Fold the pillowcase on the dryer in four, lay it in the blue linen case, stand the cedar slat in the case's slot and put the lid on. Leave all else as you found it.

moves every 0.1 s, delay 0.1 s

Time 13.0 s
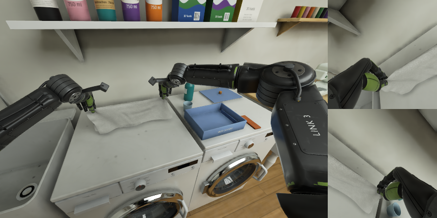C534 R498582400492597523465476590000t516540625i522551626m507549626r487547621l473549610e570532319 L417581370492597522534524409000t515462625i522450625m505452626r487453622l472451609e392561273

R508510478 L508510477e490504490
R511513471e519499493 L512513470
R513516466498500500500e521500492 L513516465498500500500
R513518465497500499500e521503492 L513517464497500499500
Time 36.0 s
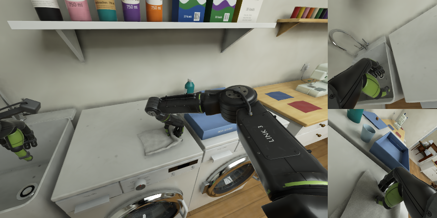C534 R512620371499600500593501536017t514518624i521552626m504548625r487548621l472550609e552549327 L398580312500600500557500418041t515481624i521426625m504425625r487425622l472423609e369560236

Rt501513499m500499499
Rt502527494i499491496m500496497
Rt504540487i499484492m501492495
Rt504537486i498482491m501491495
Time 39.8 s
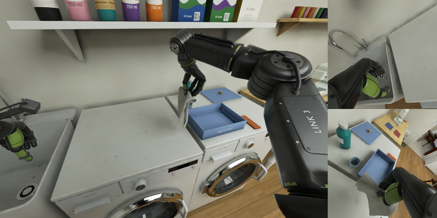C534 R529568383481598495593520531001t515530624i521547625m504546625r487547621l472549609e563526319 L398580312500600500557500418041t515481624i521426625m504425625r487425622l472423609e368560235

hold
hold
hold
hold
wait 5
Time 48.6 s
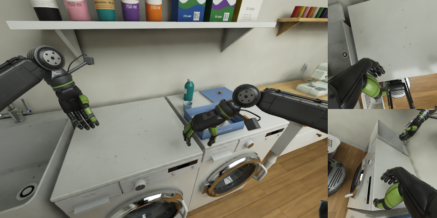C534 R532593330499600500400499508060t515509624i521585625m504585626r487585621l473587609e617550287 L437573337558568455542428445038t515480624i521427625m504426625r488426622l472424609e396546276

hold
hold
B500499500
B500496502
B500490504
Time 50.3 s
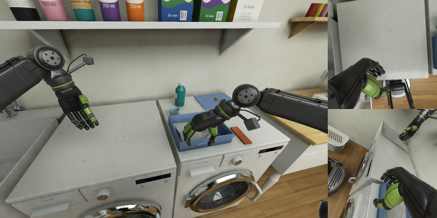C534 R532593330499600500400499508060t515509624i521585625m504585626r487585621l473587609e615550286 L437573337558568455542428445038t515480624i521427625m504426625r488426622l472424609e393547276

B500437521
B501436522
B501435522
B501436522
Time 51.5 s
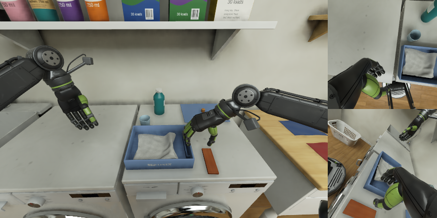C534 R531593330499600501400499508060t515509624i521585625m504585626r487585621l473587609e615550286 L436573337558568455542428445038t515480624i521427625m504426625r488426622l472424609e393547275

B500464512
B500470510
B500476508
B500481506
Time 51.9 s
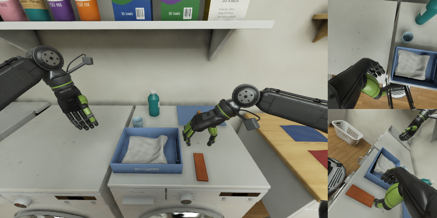C534 R531593330499600500400499508060t515509624i521585625m504585626r487585621l473587609e615550287 L436573336558568455542428445038t515480624i521427625m504426625r488426622l472424609e393547275

B500487505
B500494503
hold
hold
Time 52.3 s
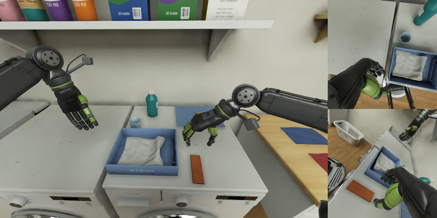C534 R531593330499600500400499508060t515509624i521585625m504585626r487585621l473587609e616550287 L436573336558568455542428445038t515480624i521427625m504426625r488426622l472424609e395547275

hold
hold
hold
R501508498 L500499499
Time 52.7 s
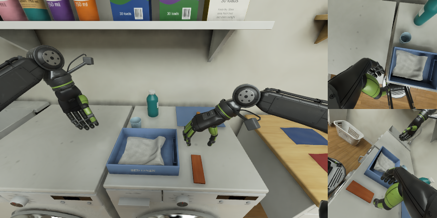C534 R532593330499600500400499509060t515509624i521585625m504585626r487585621l473587609e617550287 L437573337558568455542428445038t515480624i521427625m504426625r488426622l472424609e396547276

R500518496
R501529494
R502535494500501499500
R502531495
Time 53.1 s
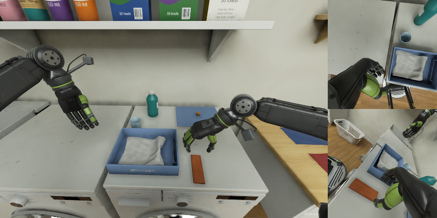C534 R532603328499600500400499509060t515509624i521585625m504585626r487585621l473587609e618553287 L437573337558568455542428445038t515480624i521427625m504426625r488426622l472424609e396546276

R502522496
R501511497
hold
R499499499
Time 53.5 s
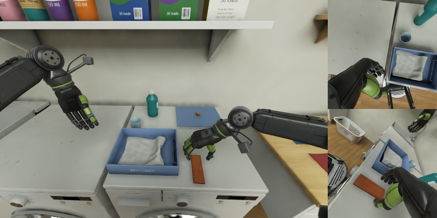C534 R533612327500600500400500509060t515509624i521585625m504585626r487585621l473587609e619555286 L437573337558568455542428445038t515480624i521427625m504426625r488426622l472424609e396546276

hold
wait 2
R500503499
R500510499500501500500
R500514499
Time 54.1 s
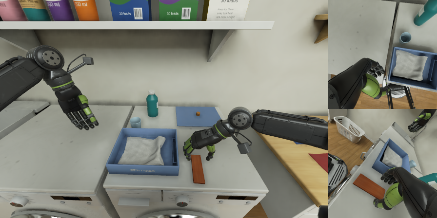C534 R533613328500600500400500510060t515509624i521585625m504585626r487585621l473587609e619555286 L437573337558568455542428445038t515480624i521427625m504426625r488426622l472424609e396547276

R500513499
R500509499
R499506499
R499504498
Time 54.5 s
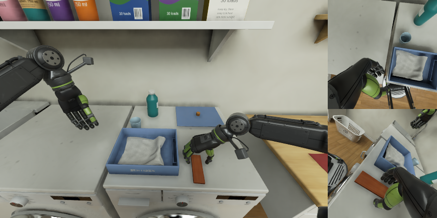C534 R533618328500600500401500510060t515509624i521585625m504585626r487585621l473587609e618556286 L437573337558568455542428445038t515480624i521427625m504426625r488426622l472424609e396546276

R500504498
R500503499
R500502499
R500502499m499500500
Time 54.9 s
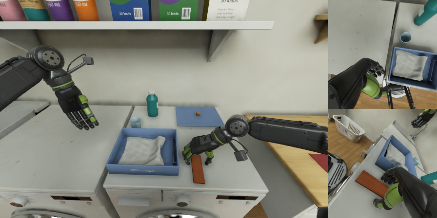C534 R533620328499600500401499510060t515509624i521585625m505584625r487585621l473587609e618557287 L437573337558568455542428445038t515480624i521427625m504426625r488426622l472424609e396547276

hold
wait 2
R500501499t500512500i500488500m500488500r500488500l500489500
hold
Rt500512500i500488500m500488500r500488500l500490500
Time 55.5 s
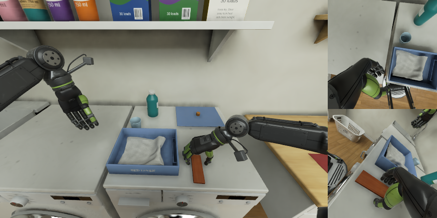C534 R533620328499600500401499510052t515513625i521580625m504579625r487579622l473581610e618557287 L437573337558568455542428445038t515480624i521427625m504426625r488426622l472424609e396547276

R500500499t500501500i500499500m500501500r500496500
Rt500507499i500497500m500499500r500497500l500496500
Rt501512498i500495499m500498499r500498500
Rt501514497i499494499m500496499
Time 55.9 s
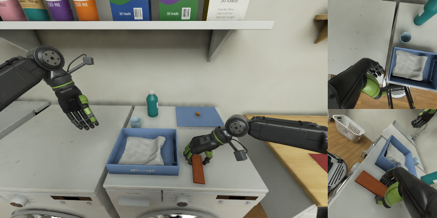C534 R533620328499600500401499510040t515519624i521574625m504574625r487572622l472573610e618556287 L437573337558568455542428445038t515480624i521427625m504426625r488426622l472424609e396547276

Rt500514497i499491498m500495499l500498500
Rr500497499l500497500
Rt500512498i500491499m500495499
hold
R500498499
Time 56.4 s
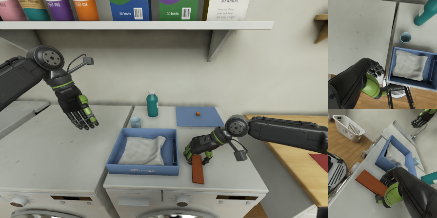C534 R533620328499600500401499510037t516521624i521573625m504573625r487571621l472570610e618556287 L437573337558568455542428445038t515480624i521427625m504426625r488426622l472424609e396547276

R501493499 L501499499
R500483499 L502499499
R499471499 L502498499
R496462499 L501498499501501500500
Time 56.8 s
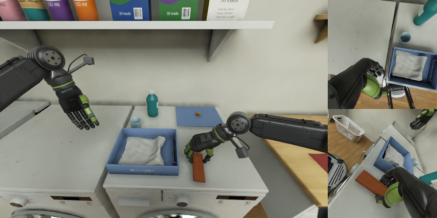C534 R533615328500600500401500510037t516520624i521573625m504573625r487571621l472569610e619556286 L437573337558568455542428445038t515480624i521427625m504426625r488426622l472424609e396546276

R491457499500501502500 L500499499
R481460501502504505500
R468469503504507508500t499514497r501499500
R456479504505509511500
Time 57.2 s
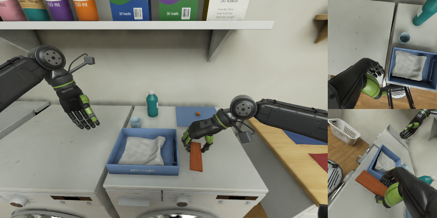C534 R527598329495600503401494514037t516520624i521573625m504573625r487571621l472569610e618554287 L438573337557569455542428444038t515480624i521427625m504426625r488426622l472424609e396546276

R448485505506510513500e485486521
R446489506506511514500e481484524
R449490505506511514500
R451491503506510514500
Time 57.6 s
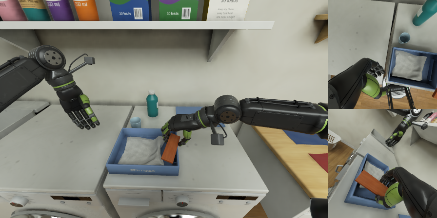C534 R505592332477597512407475528037t515520624i521573625m504573625r488571621l472569610e611548296 L438573337557569455542428444038t515480624i521427625m504426625r488426622l472424609e396546276

R451491503506509514500e472512530
R450491503506509514500e468528533
R448490505506511515500e461532534
R445489506507512516500e454531534
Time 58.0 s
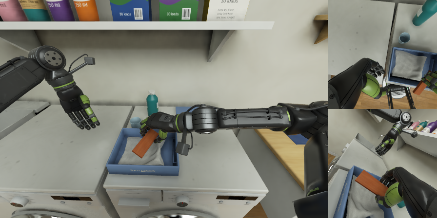C534 R483589334462589524419455537037t515520624i521573625m504573625r488571621l472569610e600552308 L438573337557569455542428444038t515480624i521427625m504426625r488426622l472424609e396547276

R446490505507511515500
R449490503506511514500
R461491502505509511500
R475495501504506508500t501513497
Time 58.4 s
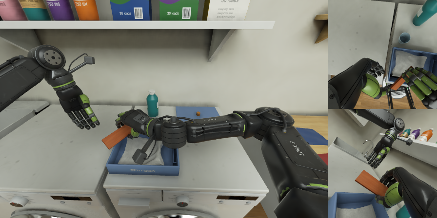C534 R460584337449577538437437545037t515520624i521573625m504573625r488571621l472569610e579564321 L438573337557568455542428444038t515480624i521427625m504426625r488426622l472424609e397546276

R488497501
hold
R501499500500500501500
hold
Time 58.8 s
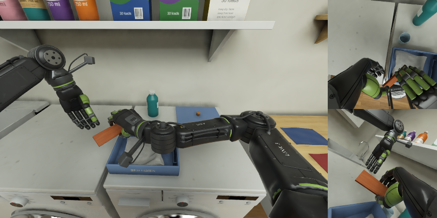C534 R455583337447574542442432545037t515520624i521573625m504573625r488571621l472569610e570569323 L438573337557569455542428444038t515480624i521427625m504426625r488426622l472424609e396546276

R500500499
hold
hold
L501499499
hold
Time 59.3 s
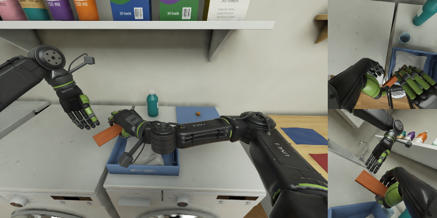C534 R455583338446574542442432545037t515520624i521573625m504573625r488571621l472569610e570570323 L438573337557568455542428444038t515480624i521427625m504426625r488426622l472424609e397546276

L501499499
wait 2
L506505496500500502500t500496500i500505500m500505500r500505500l500506500
Rt502513498r499499500 L512512493500500504500
L514515491500500504500t500496500i500505500m500505500r500505500
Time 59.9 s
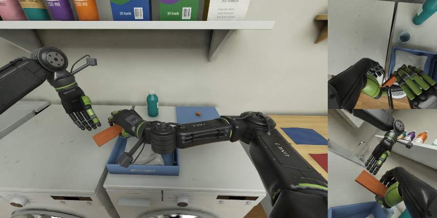C534 R455583338446574542442432545037t515520624i521573625m504573625r488571621l472569610e571570323 L440575336556570455543429444034t515478624i521429625m504428625r488428622l472427609e397547276

L513514490500500503500t500497500i500505500m500505500r500505500l500505500
L509511492t500497500i500505500m500505500r500505500l500505500
L506507494t500497500i500505500m500505500r500505500l500505500
L503503496t500496500i500505500m500505500r500505500l500505500
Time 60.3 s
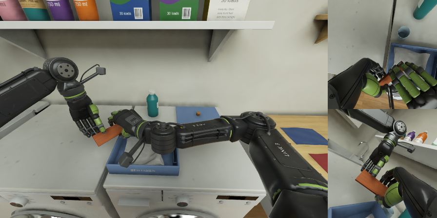C534 R455583338446574542442432545037t516520624i521573626m504573625r487571621l472569610e570570323 L444581333553572455546431444024t515474624i521436625m504435625r488435622l472434609e395550275

Lt500496500i500505500m500505500r500505500l500505500
Lt500496500i500505500m500505500r500505500l500505500
Lt500496500i500506500m500505500r500505500l500505500
Lt500496500i500500499m500505500r500505500l500505500
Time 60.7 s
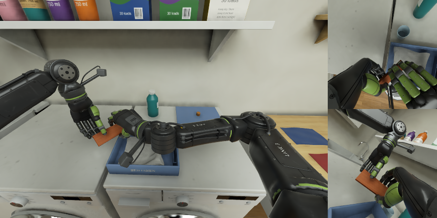C534 R455583338446574542442432545037t516520624i521573625m504573625r487571621l472569610e570570323 L445581332553571455546431444014t515470624i521441626m504441625r488441622l472440609e395550275

Lt500496500i500499500m500505500r500505500l501505500
Rt500513497r501499500 Lt500496500m500505500r500505500l501505500
Lt500496500m500505500r500505500
Lm500501499
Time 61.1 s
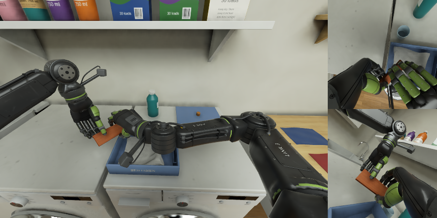C534 R455583338446573542442432545037t516521624i521573626m504573625r487570621l472569610e570570323 L445581332553571455546431444008t515466624i521440626m504446626r487447622l473446609e395550275

Lt500495498i500504498m500502498l500501500
Lt501490497i500507498m500503498
Lt501486495i500508497m500505497
hold
Li499507498m501506498r500502499l500501500
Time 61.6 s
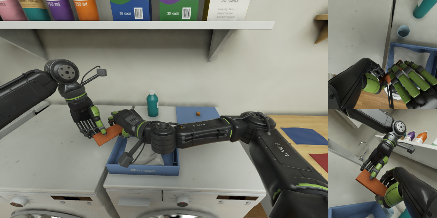C534 R455583338446573542442432545037t515521624i521573626m504573625r488569621l472569610e570570323 L445581332553571455546431444005t516464624i521442625m504446625r487449622l473447609e395550275

Rt500510499i500494499m500497500r500499500 Lr500503499
Rt500503500i500498500m500499500
Rt500499500i500501500m500501500r500501500l500501500
Rt500497500i500503500m500503500r500504500l500504500
Rt500495500i500505500m500505500r500507500l500506500
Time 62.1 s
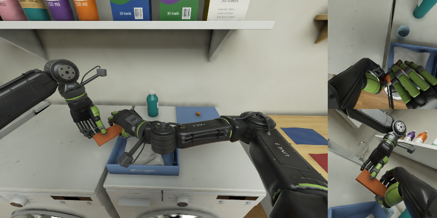C534 R455583338446574542442432545039t515519624i521574626m504573626r488569621l472569610e570570323 L445581332553571455546431444004t516464624i521442625m505447626r487450622l473448609e395550275

R501498499t500493500i500507500m500507500r500511500l501511500
Rt500495500i500505500l500509500
Rl500508500
hold
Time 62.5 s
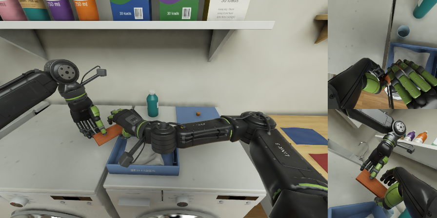C534 R456583338446574542442432545052t515513624i521581626m504580626r488579621l473580610e571569323 L445581332553571455546431444004t516464624i520442625m505447626r487451622l473448609e395550275

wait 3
R501498498
R504495498 Lt499487495m500505497r501500500
R507492498
R512487497
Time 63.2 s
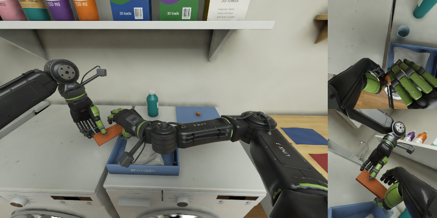C534 R456582337446574542442432545053t515513624i521581626m504581626r488581621l472584610e571569323 L445581332553571455546431444004t516464624i520442625m505447626r487451622l473448609e395550275

R516483495e516484497 Lt499487496r500501499
R518482495e516483495
R517483496
R513485497
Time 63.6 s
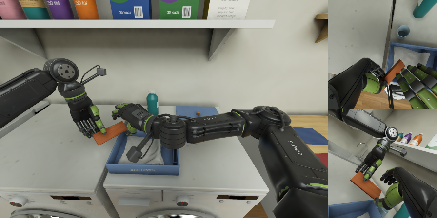C534 R462576336447574542442432545054t515513624i521581626m504581626r488581621l472584610e577563322 L445581332553571455546431444004t516464624i520442625m504447625r488450621l473448609e395550275

R508492498
R504495498
hold
hold
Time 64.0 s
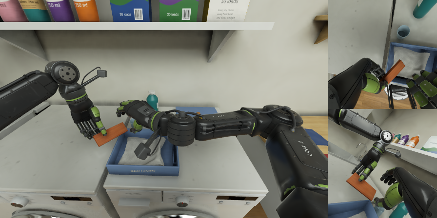C534 R466573335446573542442432545054t515513624i521581626m504581626r488581621l472584610e581562320 L445582332553571455546431444004t516464624i520442625m504447625r488450621l473448609e395551275

hold
R506500505499502499500t500506500i500495500m500495500r500495500l500497500
R514503512497505498500
R525506521494508497500t500506500i500495500m500495500
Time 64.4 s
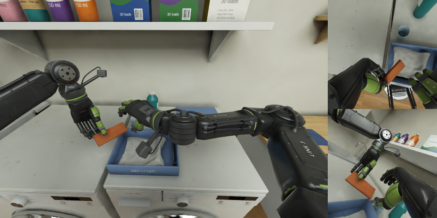C534 R468573337448575542442433547049t515515624i521579626m504579626r488579621l472582610e582561320 L445582332553571455546431444004t516464624i520442625m504447625r488450621l473448609e395551275

R534508529491511496500t500504500m500499500r500497500l500495499
R540509535490513495500t500512498i499494499m500497499e524491487 Le501500500
R542510537489514495500t500502500i500497500m500498500e522491487 L502499499e501501500
R543510536489514494500t500498500i500499500e518493488 L509500499501497501500e503499502
